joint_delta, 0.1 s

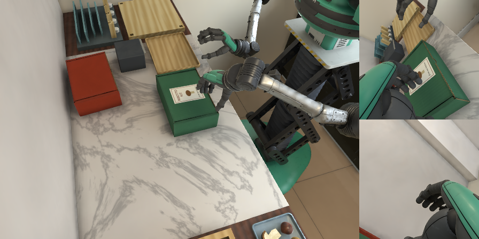R joints 2 41 -58 113 77 70 -67, 413 -113 148, 98 -3 -20, 20 3 98, 62, tips 15 8 125, 21 85 126, 4 85 126, -13 86 122, -28 88 109. L joints 33 38 -25 104 -104 82 121, 472 140 153, 23 -3 -97, -1 100 -3, 60, tips 15 -10 124, 21 -84 125, 4 -85 125, -12 -83 122, -27 -87 110. Torso joints 356. Base. Camera 743 661 779, -18 -59 -79, -96 29 0

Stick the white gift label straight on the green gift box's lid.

R500500500499500500500501t500500500i500500500m500500500r500500500l500500500 L469541553528527509471502t500501500i500499500m500499500r500497500l500499499 B500500500
